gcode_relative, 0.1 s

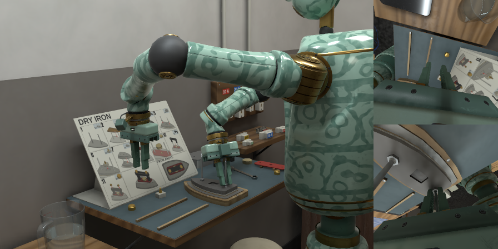R 333 59 54, -31 25 -92, -62 -78 0, 12. L 495 281 152, -1 0 -100, 98 -18 0, 24. Base. Camera -249 1285 525, 49 -84 -21, -87 -50 -3

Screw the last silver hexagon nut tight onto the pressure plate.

T1 G91 G1 X-0.3 Y0.1 Z0.0 A0.0 B0.1 C-0.2 S8.4
